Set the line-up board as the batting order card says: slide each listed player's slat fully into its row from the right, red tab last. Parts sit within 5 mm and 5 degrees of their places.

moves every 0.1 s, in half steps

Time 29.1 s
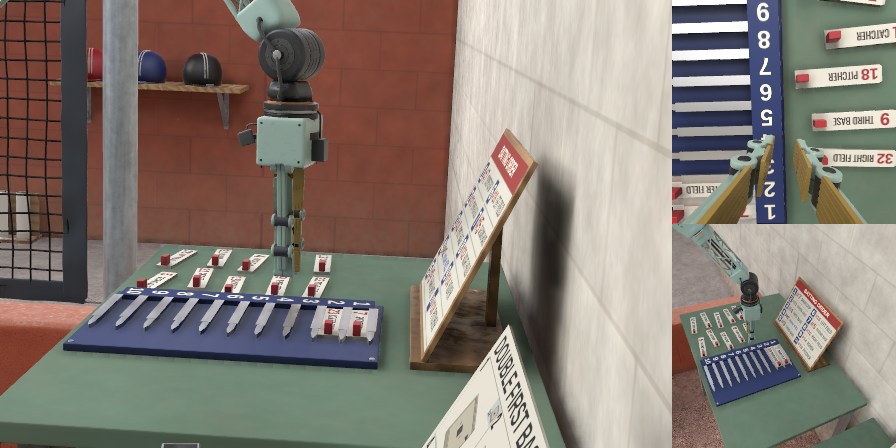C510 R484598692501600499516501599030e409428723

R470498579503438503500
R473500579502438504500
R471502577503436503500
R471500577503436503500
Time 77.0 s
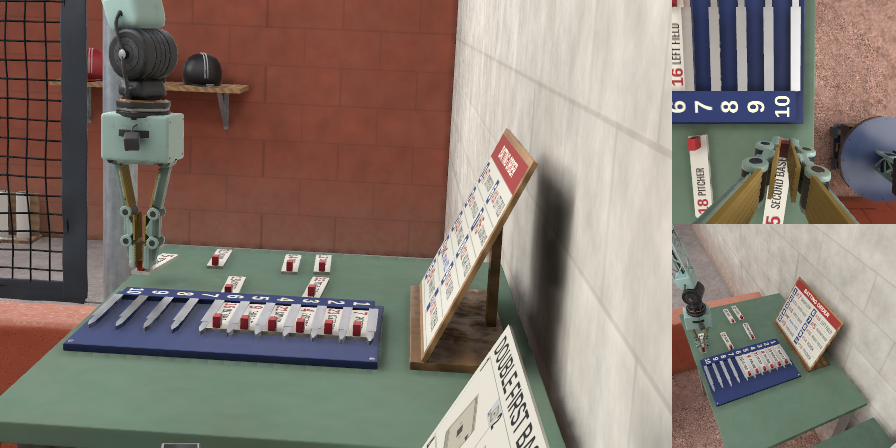C510 R423599700500600500402500520011e385406722

R515470440500498500500
R520480423500496500500
R523492409
R525498400497496500500
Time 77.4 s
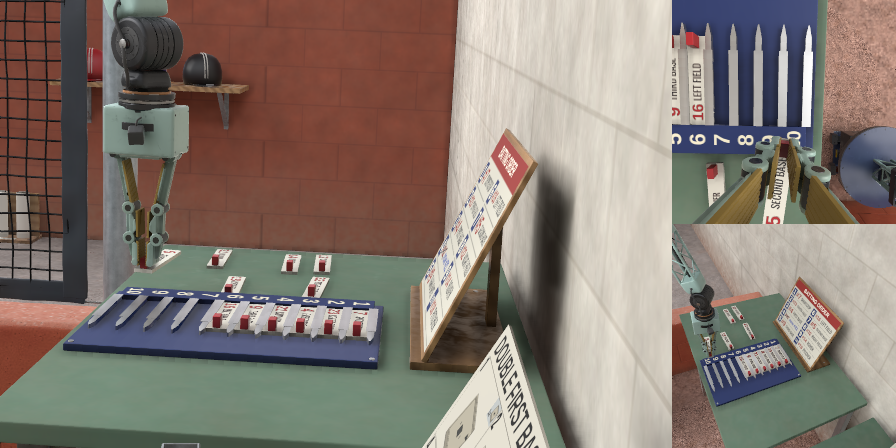C510 R427596682499600502402499518011e381407715

R527502399
R525502400494496500500
R527500399494496497500
R525500397494496497500
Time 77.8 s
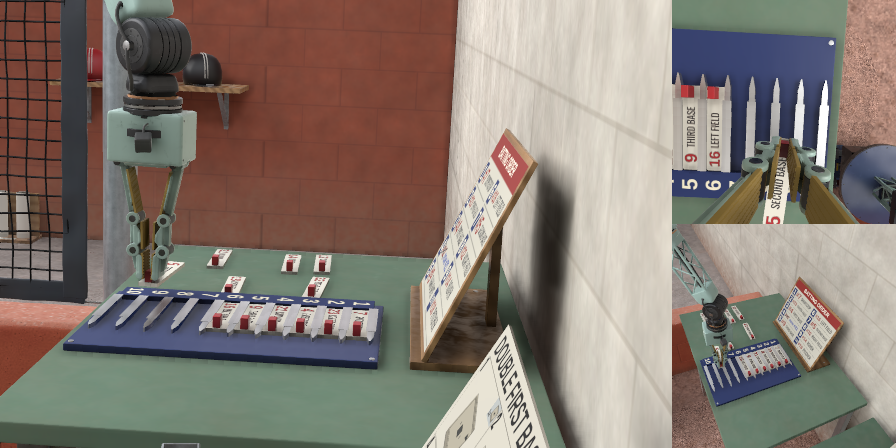C510 R433595660499600501401499514011e381413703

R525502397496496499500
R527502399496496499500
R528502397494496497500
R527502399494496497500
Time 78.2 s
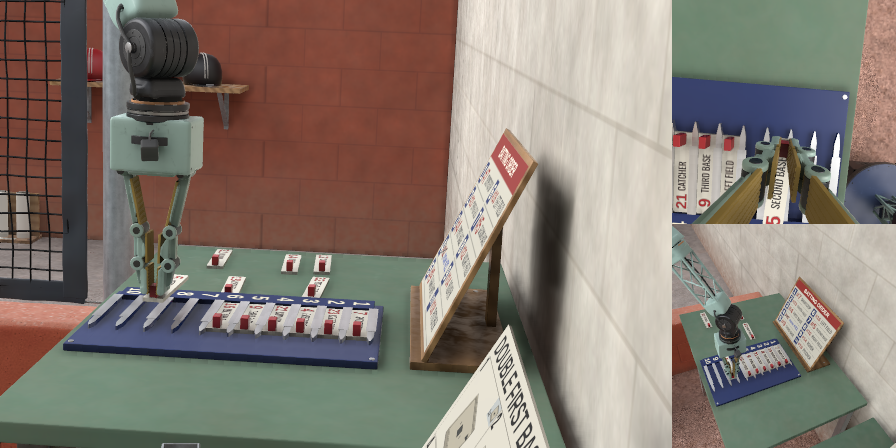C510 R439595638499600501401499511011e382421692

R527502399496496499500
R527502399496496499500
R525504400494496497500
R525506403494496497500
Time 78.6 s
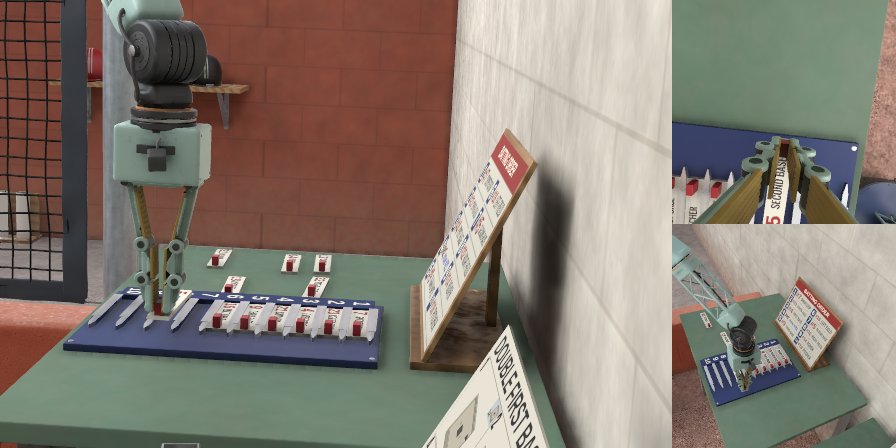C510 R444596616499600500400499508011e384432681

R523514414
R520522429496498499500
R514526450
R509524470494498497500
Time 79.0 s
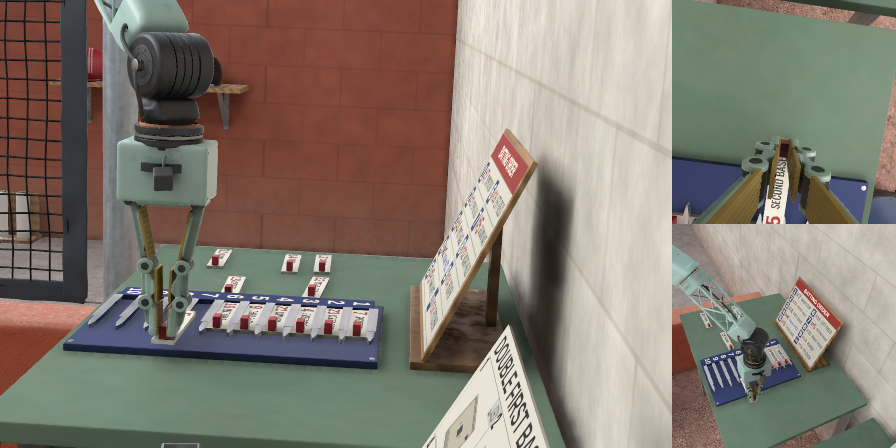C510 R448600602499600500400499506011e386443672

R504520487
R503514497
hold
hold
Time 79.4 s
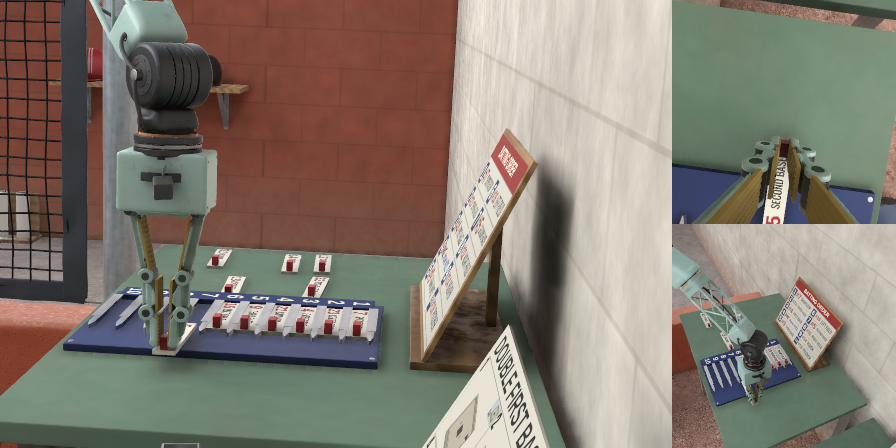C510 R449603601500600498400500506011e386445672

R500500500
hold
R499502501
R497506506
R499510510
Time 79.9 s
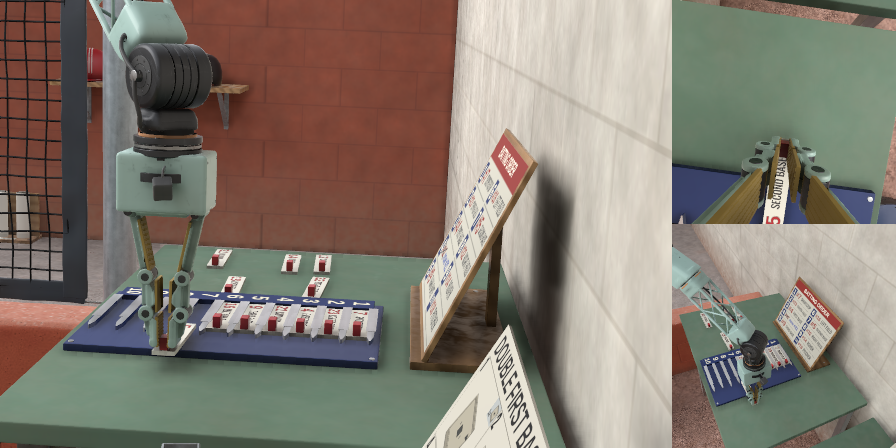C510 R448603602500600498400500506011e386445672

R502512516
R501512520
R502510524
R502506530
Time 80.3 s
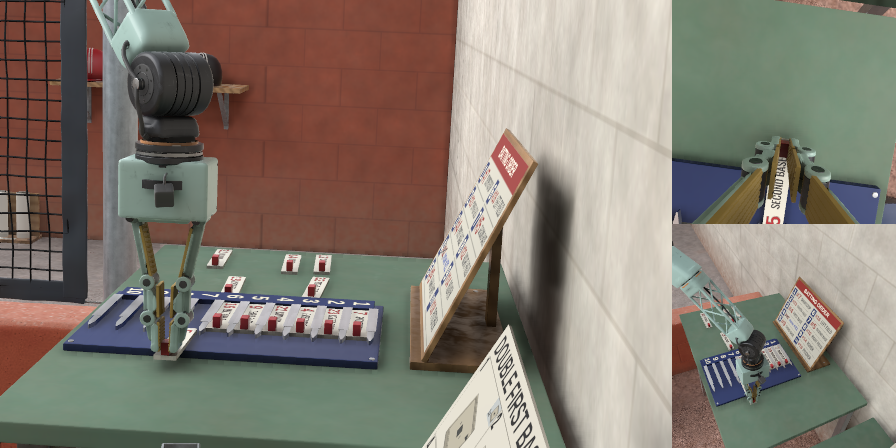C510 R449606606500600498400500506011e387444673

R504502534
R503502541
R503502547501500501500
R503504555
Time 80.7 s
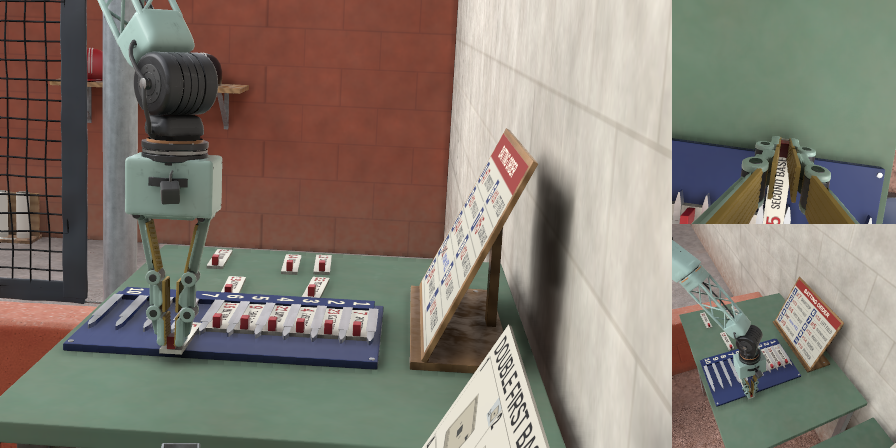C510 R449606614500600498400500506011e389441677

R505504559504500501500
R505502565
R504500569
R505500568
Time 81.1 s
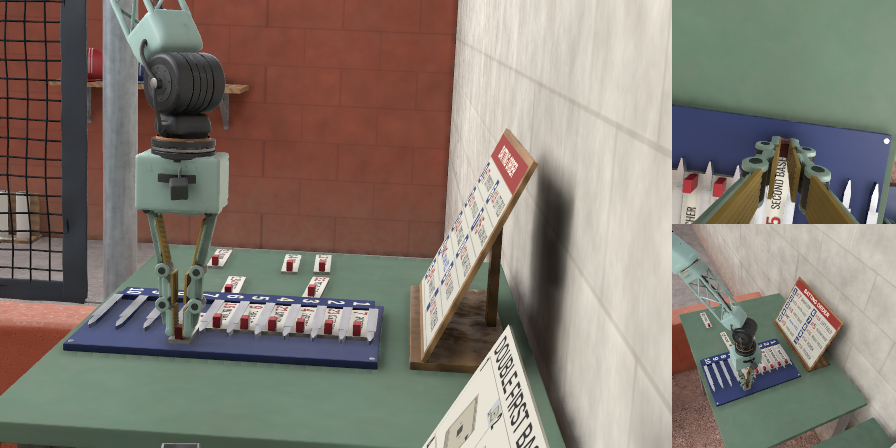C510 R450607626500600499400500506011e391436684

R505500562503500500500
R505500554
R501500542
R501500531
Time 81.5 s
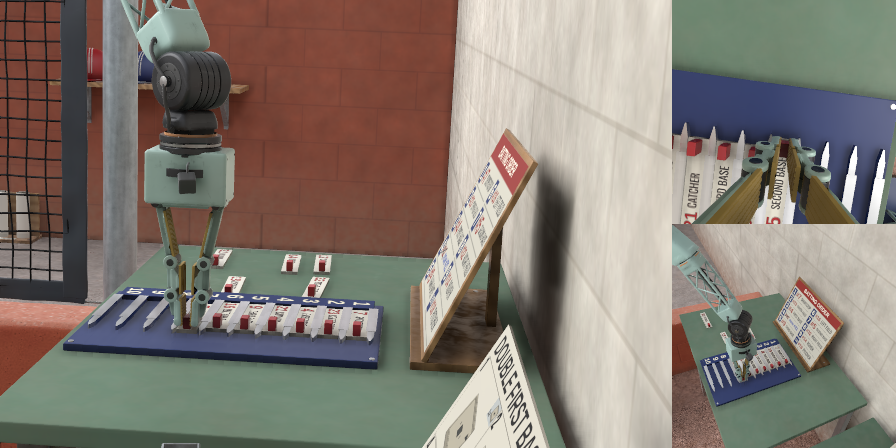C510 R451607640500600499400500506011e392432690

R501500520
R500500514
R500500508
hold
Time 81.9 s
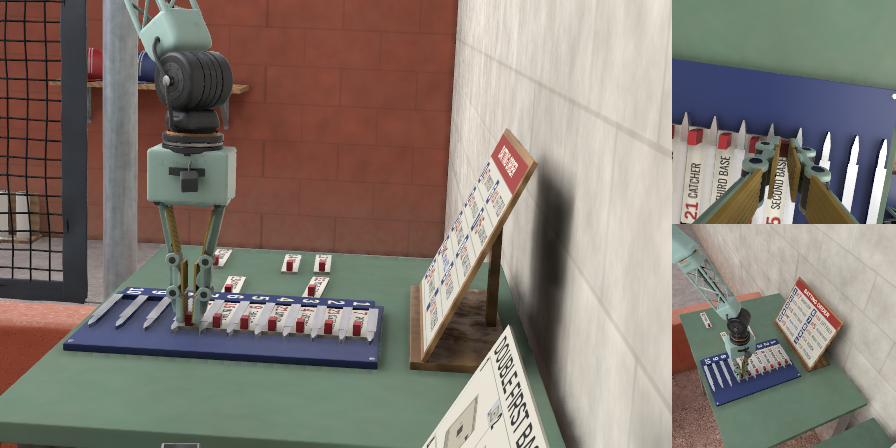C510 R451607643500600499400500506011e393431692

hold
R500500500501500501519
hold
hold
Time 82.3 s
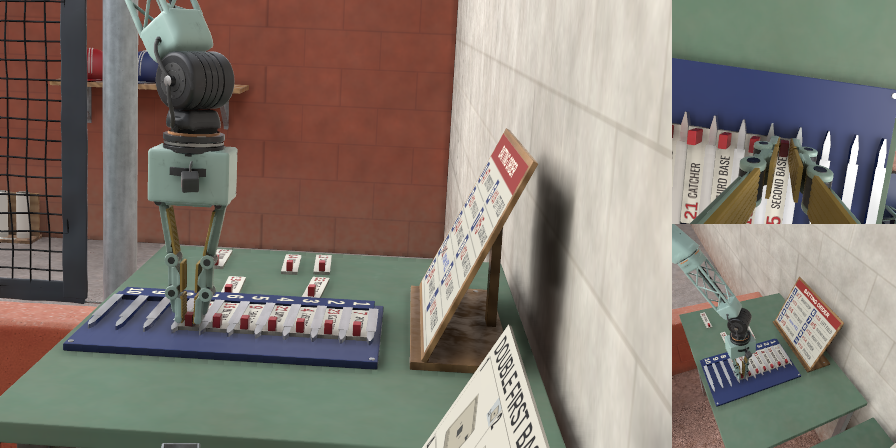C510 R451607644499600500400499506021e393431692

hold
hold
hold
hold
hold
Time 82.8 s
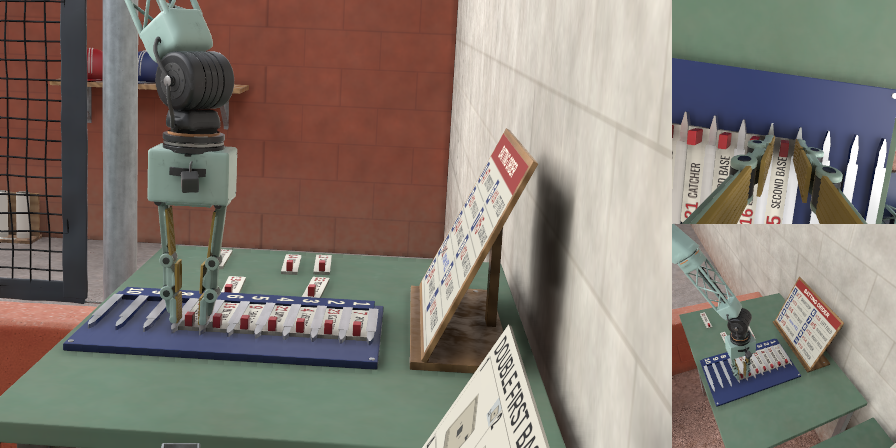C510 R451607643499600500400499506030e393432692

R500492500
R500482500
R500470500
R504466504
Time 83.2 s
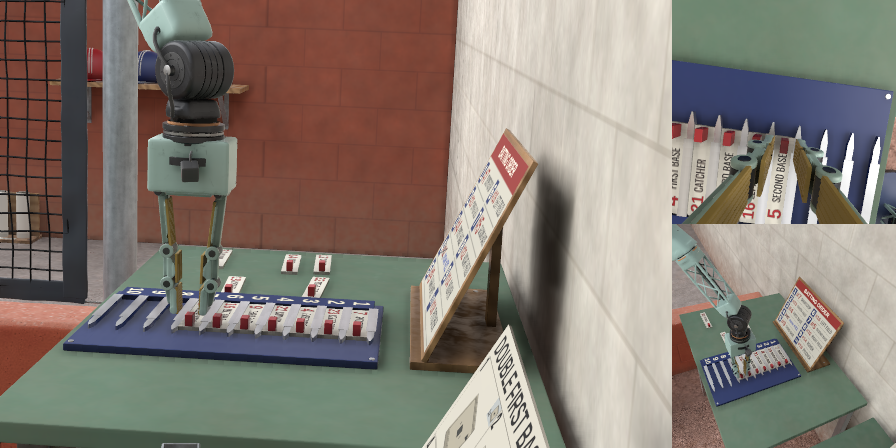C510 R451602643500600500400500506030e392429693

R515470519
R527476536
R540486554
R549496568500502500500
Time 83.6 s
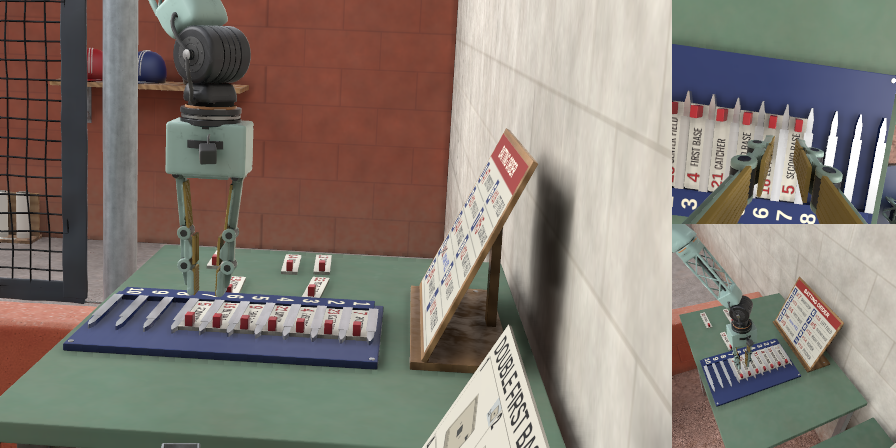C510 R458597653500600500400500506030e393426699

R558502579
R562500586
R564500587501502499500
R564500587
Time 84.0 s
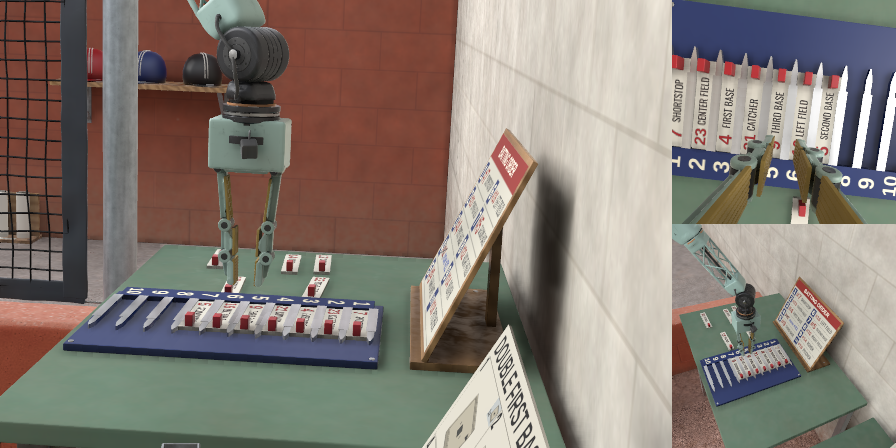C510 R471598671499600499400499508030e401426711

R564500587
R564500587501502499500
R562500586
R562500583
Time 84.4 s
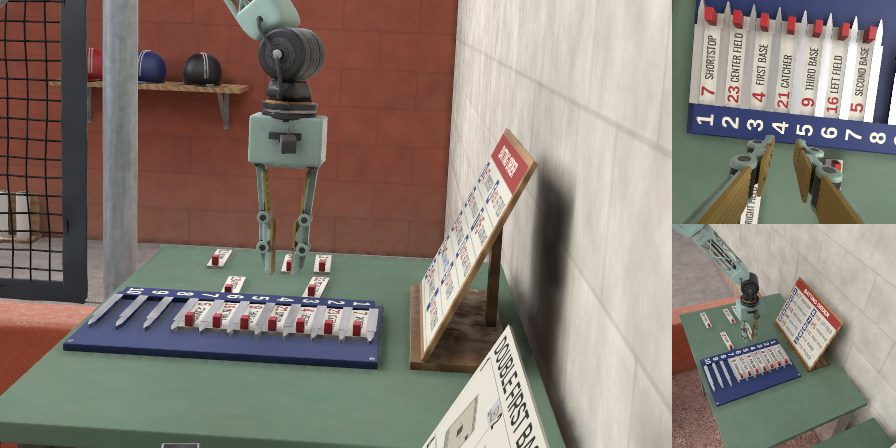C510 R485598690499600499400499509030e409428723

R558504576503502497500
R549510568
R536516550
R522518532
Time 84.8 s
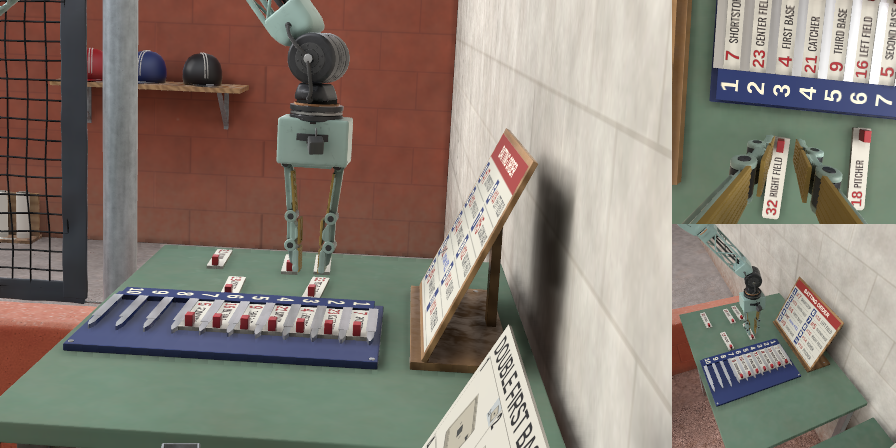C510 R494600704499600499401499510030e415432731

R512516514
R503512503
hold
hold
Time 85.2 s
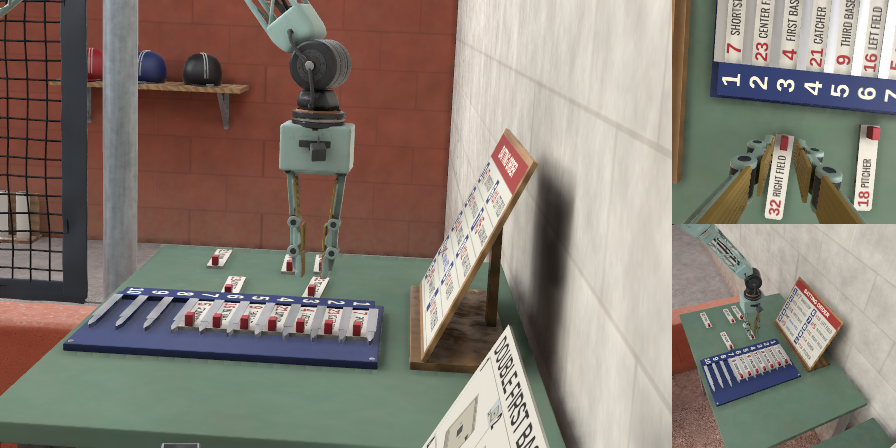C510 R495602705500600500400500510030e417433732

hold
hold
R500512500
R500524500
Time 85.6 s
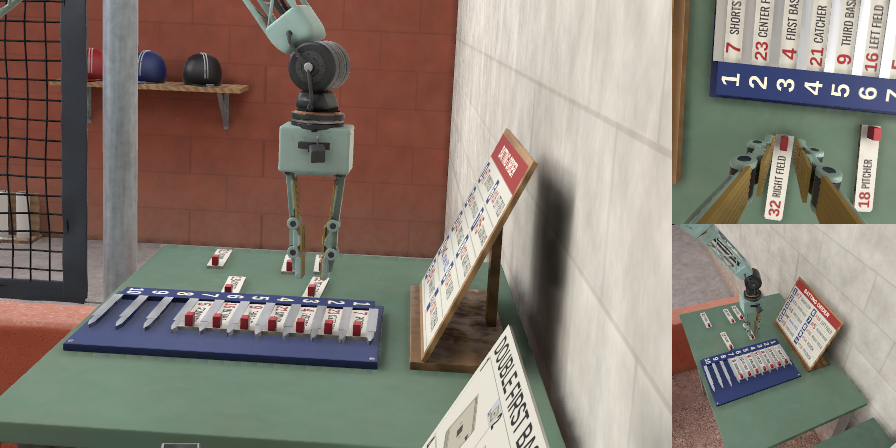C510 R495604705500600500400500510030e417434732

R500530500
R500526500
R500518500
R500512500500500500470
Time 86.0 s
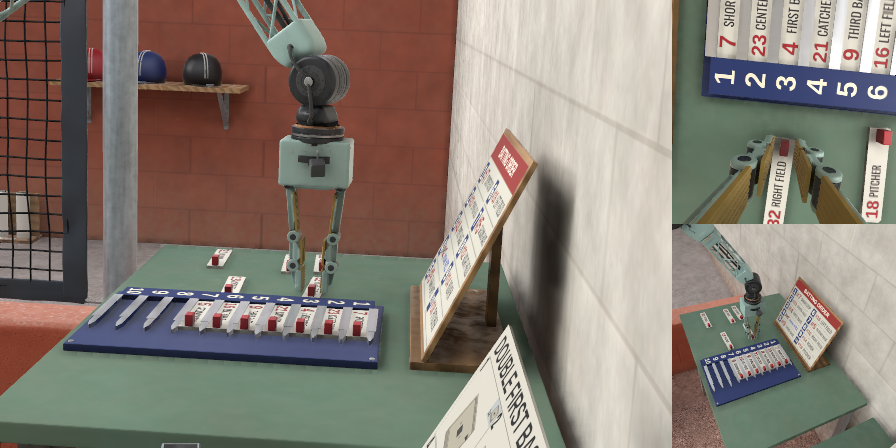C510 R495609705500600500400500510030e419437731

R500508500
hold
hold
hold
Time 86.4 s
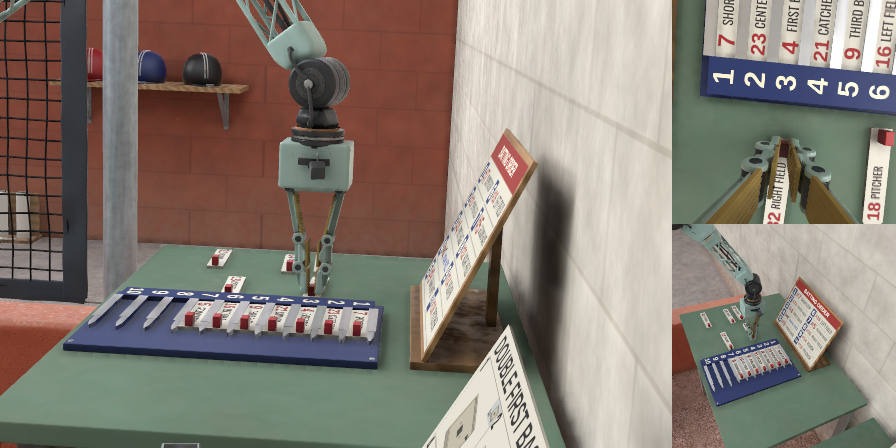C510 R495610705500600500400500510011e420438731

hold
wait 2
R500492500
R500480500
R499466499
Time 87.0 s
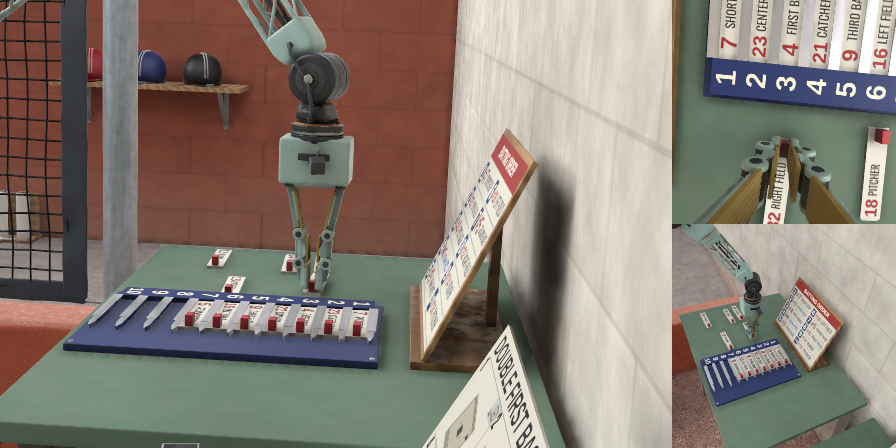C510 R495607705500600500400500510011e419436731

R497458494
R490454482
R481456465
R469468446
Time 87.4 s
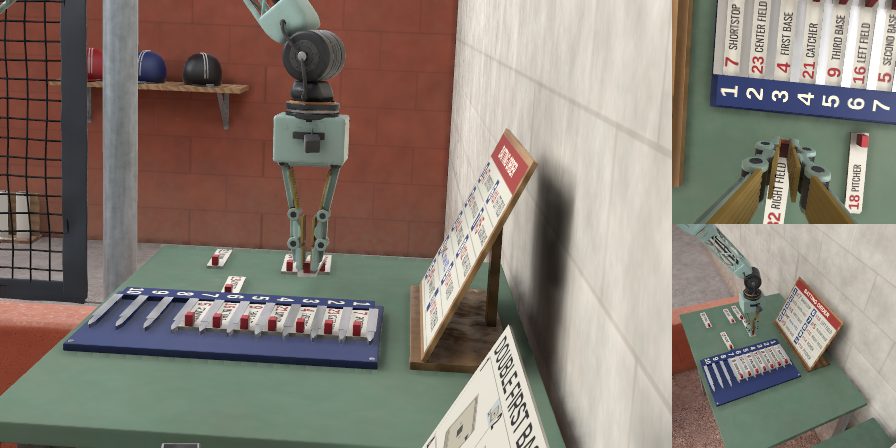C510 R492597699501600500400501510011e414430730

R460480429
R455494417
R452498411499498501500
R449498408
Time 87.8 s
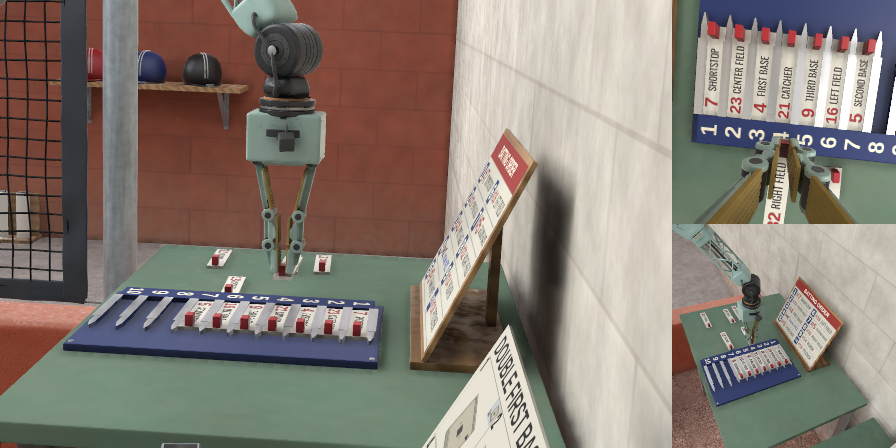C510 R482596681500600501400500509011e407428719

R448498410
R448500410
R449500408
R449500408496498502500
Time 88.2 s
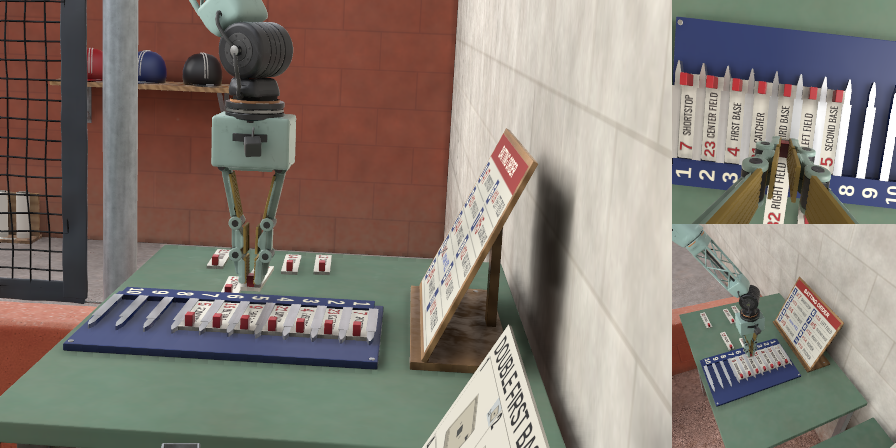C510 R471596661500600500400500509011e401428707

R449500408
R449500408
R449500408
R449500408
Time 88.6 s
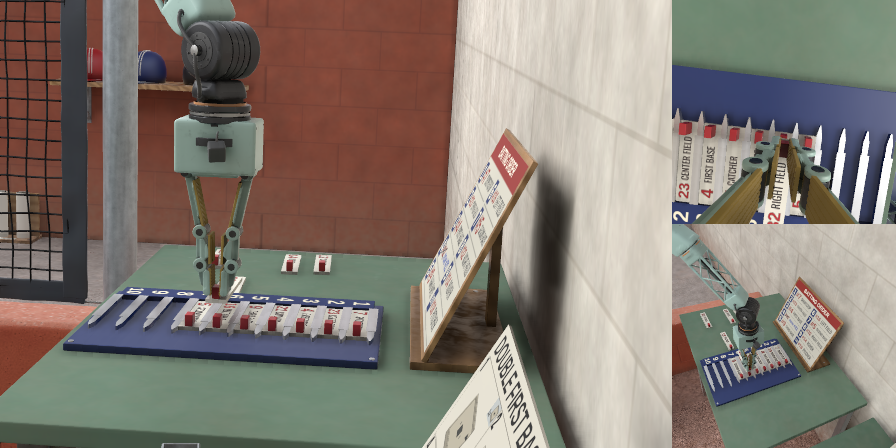C510 R461596643500600500400500508011e394429696

R449500408
R449500408496498502500
R448502410
R449502411
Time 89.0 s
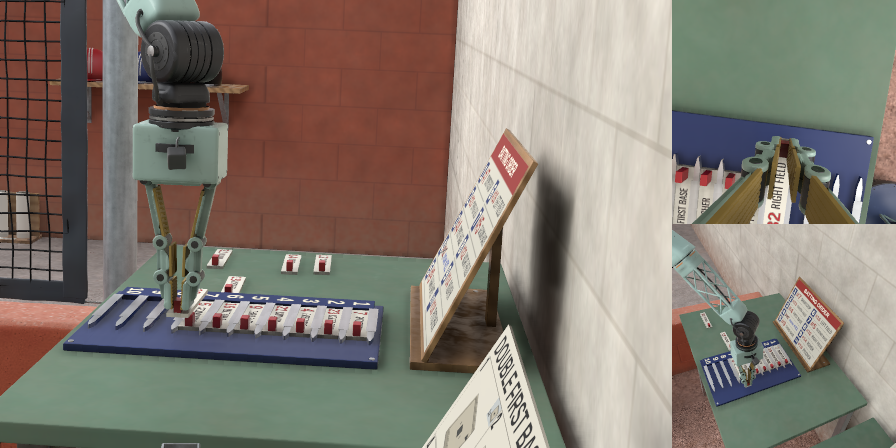C510 R450596623500600499400500507011e387432684

R451504412
R455512422
R463520435
R476524453
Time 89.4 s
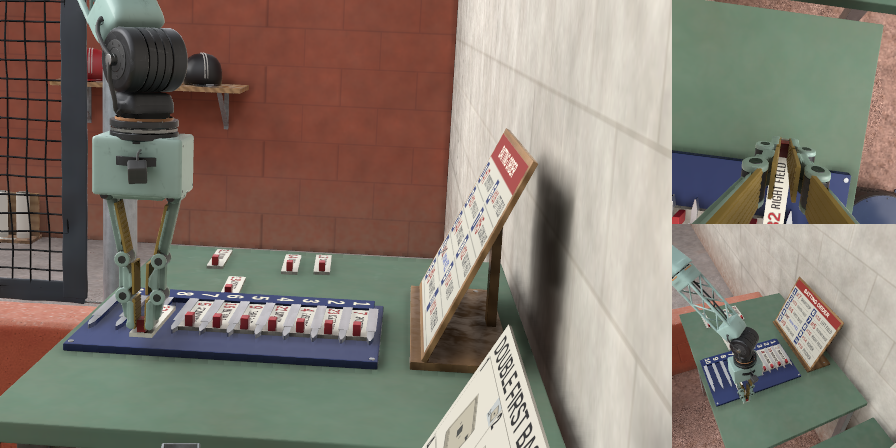C510 R439599604500600499400500507011e381437674

R485524472497498500500
R494522489
R500512497
R501504501
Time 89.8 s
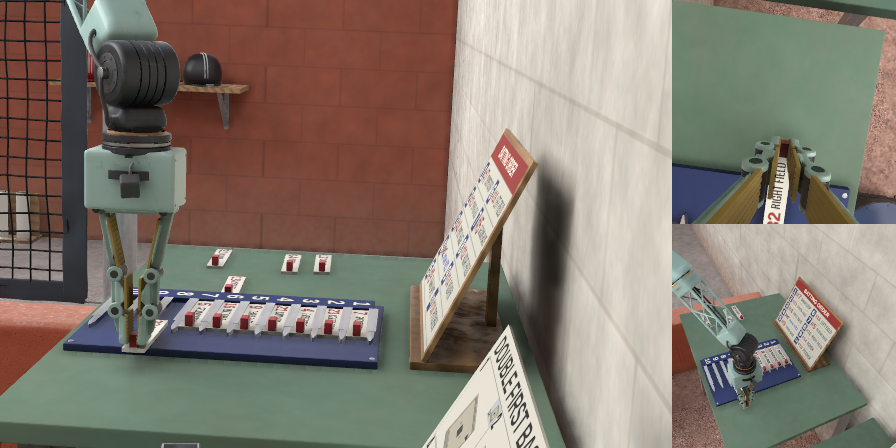C510 R438603602500600498400500506011e381440671

hold
hold
hold
R499506504
R499510510
